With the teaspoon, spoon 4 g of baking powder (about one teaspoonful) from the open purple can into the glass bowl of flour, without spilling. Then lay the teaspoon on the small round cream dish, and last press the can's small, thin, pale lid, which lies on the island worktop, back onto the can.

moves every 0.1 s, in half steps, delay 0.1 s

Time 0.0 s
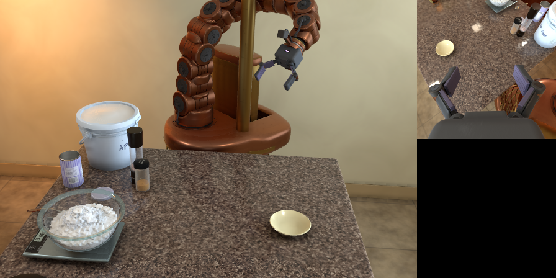C527 R548620584446560441424495565096e550570670

hold
R505502513498502496500
R516504534495506489500
R532504563492512480500
R546504587490518470500
R552504606489522461500
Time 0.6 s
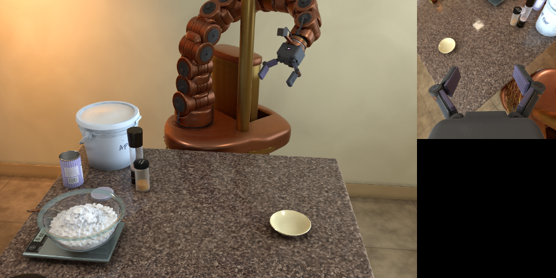C527 R554621595450563441429509570096e550571678

R551502615492524458500
R553498619495522457500
R551496620499522455500
R547494621500522452500
R543490621500524452500
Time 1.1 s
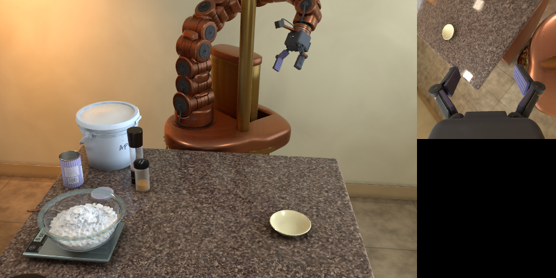C527 R568621626467577445454537580096e543569697

R533486625502524452500
R525484626506526450500
R510476625509526447500
R491472622512526443500
R469464614514526445500
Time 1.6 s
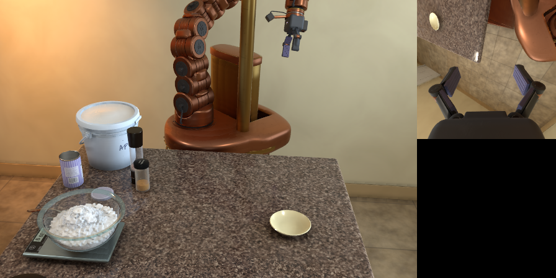C527 R572616658494588453494547588096e525567716

R451462604518526448500e374490557
R442462591521524451500e358480534
R433462579524524452500e350476513
R426464567526524457500e358492512
R414468550527526461500e372510520
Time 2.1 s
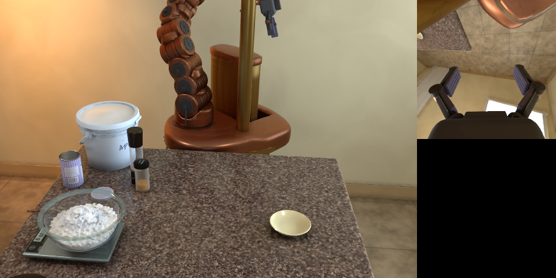C527 R556606681527591467531524592096e488564726

R408474533529528465500e381522520
R399488506529536471500
R393504474530544479500
R393520448529552491500
R398534434527558502500e472492494
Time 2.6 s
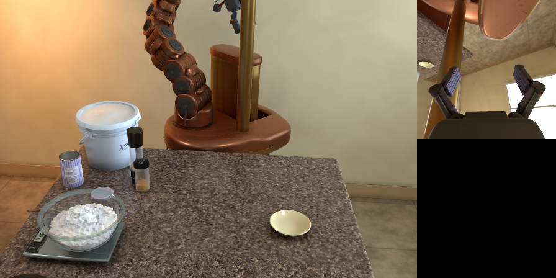C527 R530605680541589479563489577096e463569729

R405540431522562511500e492482486
R409540429519564516500
R418536432518564517500
R428534428517566515500
R437532424515564511500
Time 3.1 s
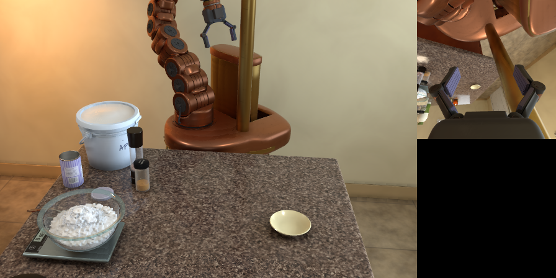C527 R508615662520596480595486528096e463563723

R447526422513562510500
R458520422511558506500
R464514422510554503500e542472440
R464510422508550499500
R463510420509550496500
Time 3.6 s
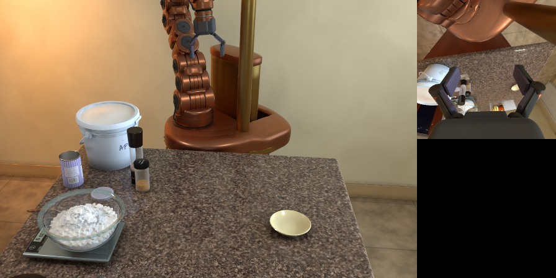C527 R497620643509599485597488478096e472556707

R460508417509552494500
R452508409510554492500
R446506403509558490500
R437506398509560485500
R430506397507562484500e475486396
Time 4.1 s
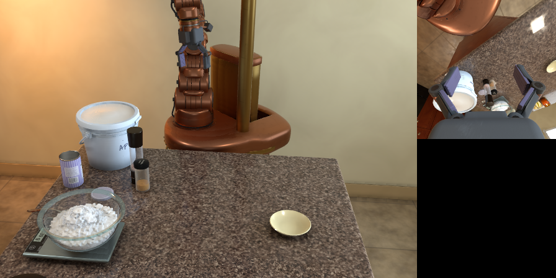C527 R485622619512599491573485433096e476549683

R422506393506562483500
R421506396506560483500
R417506396504558483500
R417508397504558483500
R414508399502556484500
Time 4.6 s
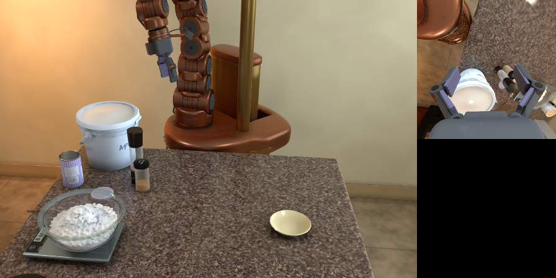C527 R465623592523596488525482405096e464549655

R414508399503554486493
R412508400503552486500
R413512402503548486486
R413516402501546487500
R413520402501546487490
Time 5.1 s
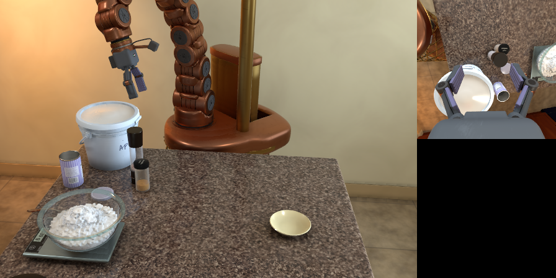C527 R444625566530593480479486403082e448555631

R412526404501544487500
R410532407499542487490
R414546410500538489500
R417560417501534491490
R420572425499530492500
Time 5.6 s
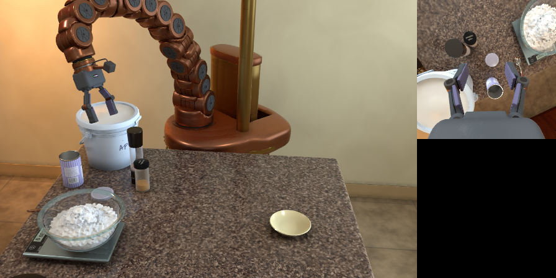C527 R422635542533590472446494416066e431569610

R421582433499528492489
R422588436499526492500
R424594440500524494500
R426594446498522496500
R430594451497520497500e460594456
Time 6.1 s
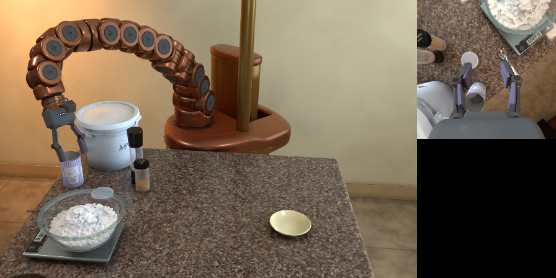C527 R404658526533588466429500430055e416592595

R439580460497518497500
R454562471497514499500
R470536484496508502500
hold
R494502500
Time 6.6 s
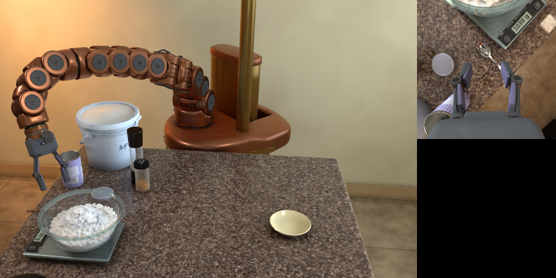C527 R394671519532587461422500437055e411606589

R496500502
hold
hold
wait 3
R497510497
R497522493
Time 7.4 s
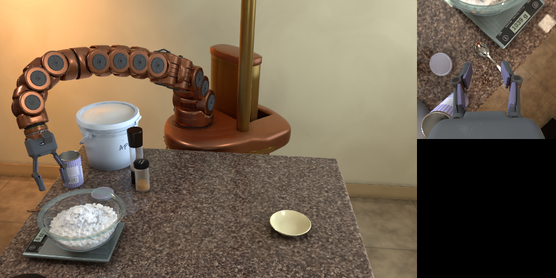C527 R394672519531587461422500437055e411607588

R496538484
R496546480
R496550480
R498548484
R499542492
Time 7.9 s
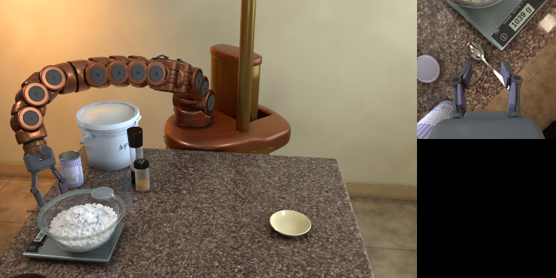C527 R393684515531587461422500437055e410616584

R501532497
R500518500
R499510498500500500496
R498504505
R497500510500498500489
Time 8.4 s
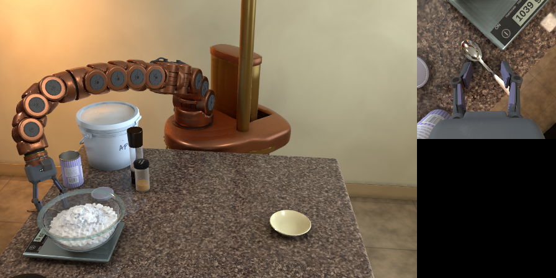C527 R393689514532587462423500437051e409619583

R498498516500496500500
R498498516500496500488
R497498520500496500500
R498500522500494500487
R498500522500494500500
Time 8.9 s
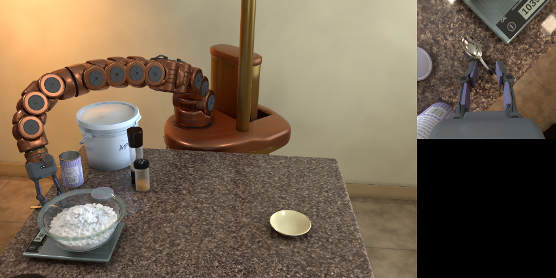C527 R392688519533587462425500434032e408616586

R497502520500494500489
R499500520500494500500
R499500518502494499492
R498500516502496499500
R498500512500496500500
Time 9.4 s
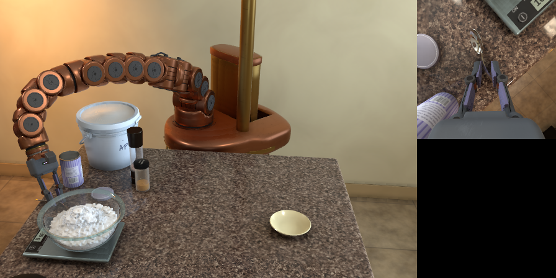C527 R392688524535587464428500430017e407615589

R499500507
hold
hold
R499500498500504500500
R497500499500510500500
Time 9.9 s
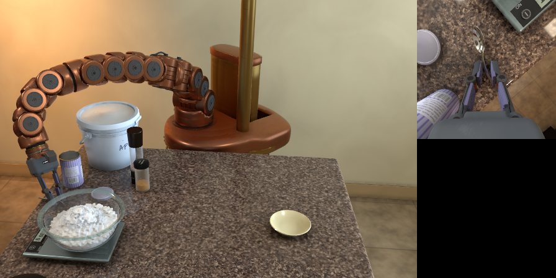C527 R392688525535587464429500430016e407614589

R497500497500514500500
R497500497500516500500
R497500497500518500500
R497500497500516500500
R497500497500514500500
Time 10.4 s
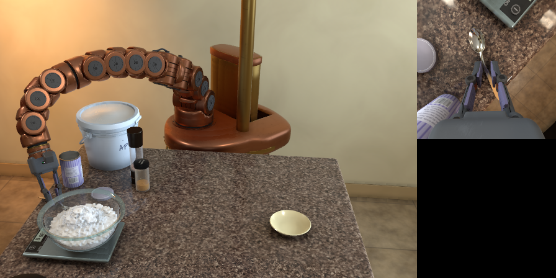C527 R391688524529587460419500441016e408611592

R497500497500512500516
R499500498500508500500
R500500500
hold
hold
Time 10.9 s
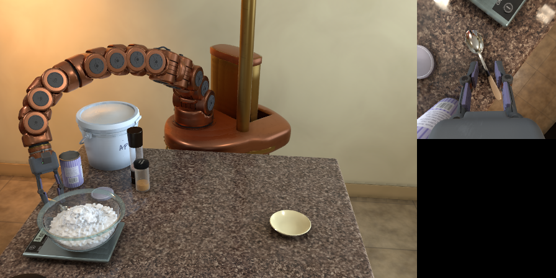C527 R390688523527587458416500446032e408611592

R498500501500494500500
R496500502500488500500
R494500502500482500500
R492500501500476500500
R490500502500474500500
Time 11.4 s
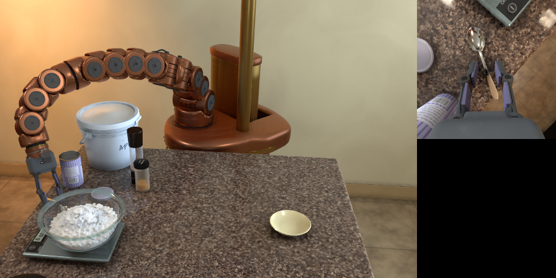C527 R389688524532587462423500436032e406614590

R491500504500476500500
R493500503499480498500
R494500502499486498500
hold
R500500500500498500500
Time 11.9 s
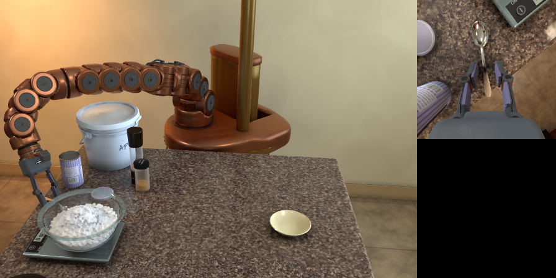C527 R388688524538586467434500425032e403621587

R500500500
hold
hold
R500500500500498500500
R501502502498496501495
R500502504497494503500
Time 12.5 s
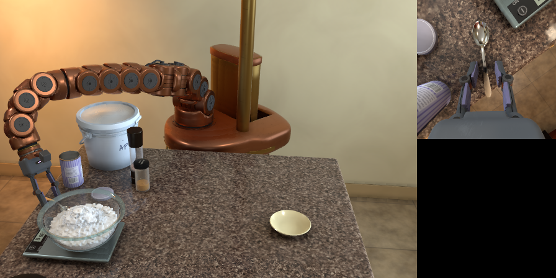C527 R388688524538586467435499424032e403621587

R500502506497492503494
R500502504499492503500
R500504504
R500504504498498501500
hold
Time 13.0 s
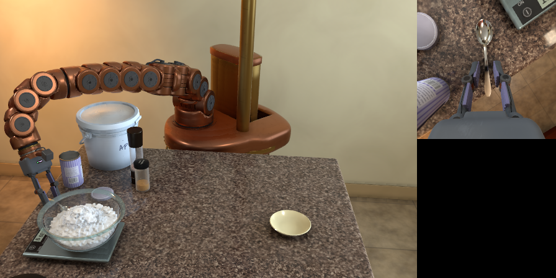C527 R388688525538586467439496421026e403620588

hold
R501504502502500499481
hold
hold
hold
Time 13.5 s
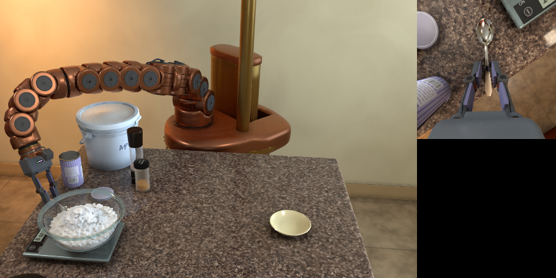C527 R388688526538586467439497421011e403620588

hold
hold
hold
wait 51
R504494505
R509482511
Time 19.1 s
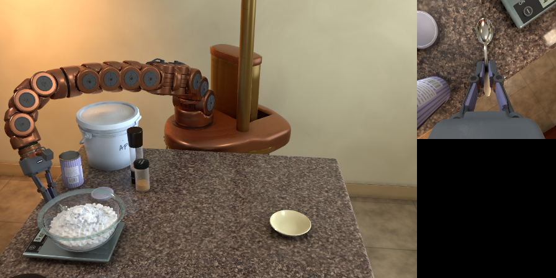C527 R388688526538587467439497421008e403620588

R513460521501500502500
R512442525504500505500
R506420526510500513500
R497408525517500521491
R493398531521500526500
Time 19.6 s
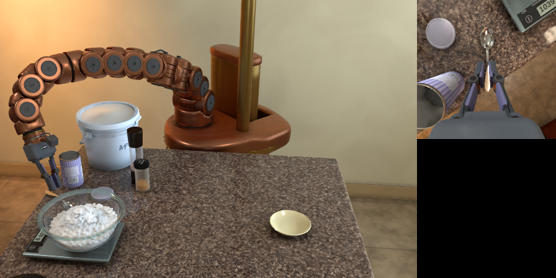C527 R390674531532590471439496421007e409602593

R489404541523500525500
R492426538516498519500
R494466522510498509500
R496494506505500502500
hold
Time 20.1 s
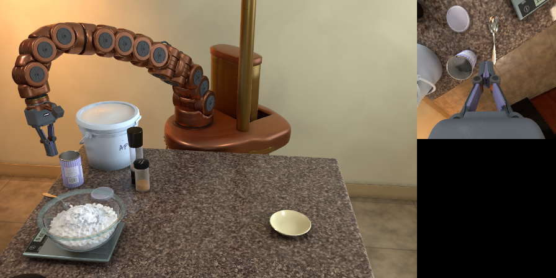C527 R388657539517597484440497420000e415591593

hold
hold
R500514496496500495527
R500532489494500490500
R498552479491500482500
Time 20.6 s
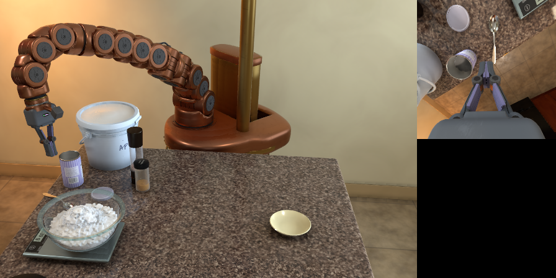C527 R388659538519597483440497420001e413594593

R498566473487500477500
R500574472484500476500
R500576474484498476500
R502570478489498483500
R501564487492500490500
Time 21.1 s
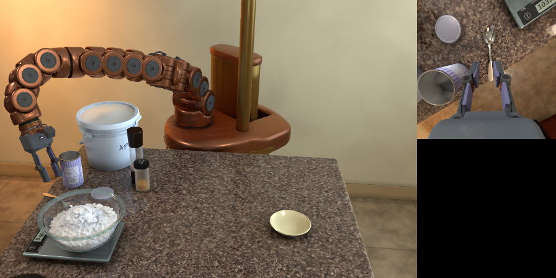C527 R388677531538588473441500420027e403613590

R503552492
R501540497
R501526502
R501516502
hold
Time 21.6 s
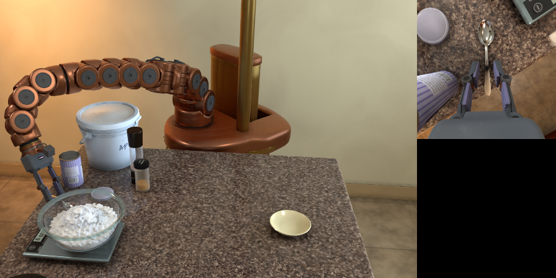C527 R389688530540587470441500420027e402618590

hold
R498500501500500500480
hold
hold
hold
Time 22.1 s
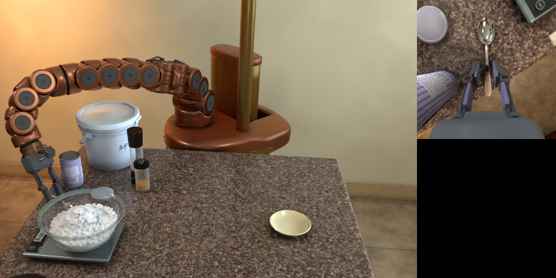C527 R388688530540587470441500420017e402618590

hold
R500500500
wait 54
R502500499
hold
hold
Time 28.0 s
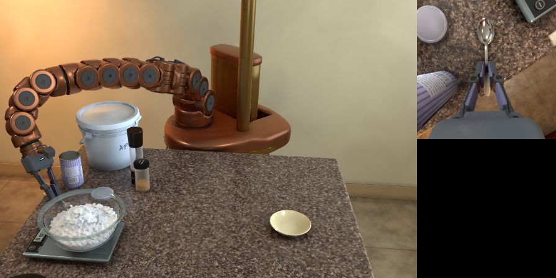C527 R389688530540587470441500420008e402618590

hold
R500490500
R500478500
R498462501501500502500
R499448503503500503500
R499432509508500510500
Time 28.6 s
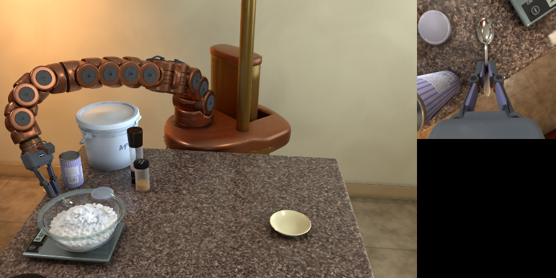C527 R388683530539587471440500420008e403614590

R500422515514500518500e522430500
R497416520515498522500
R492420529517498521500
R493420537515498522500
R493426546518500523500
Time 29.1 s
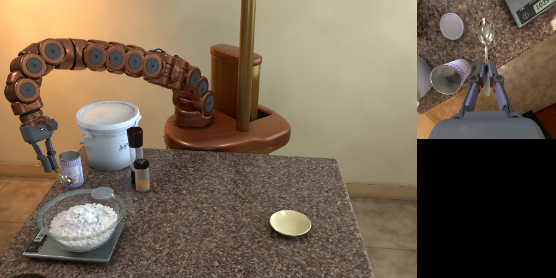C527 R388662535524595482441499419008e411596592

R491434558518500523500
R490444565518498523500
R488460576518498523500
R488474578517498521500
R491492573516498517500
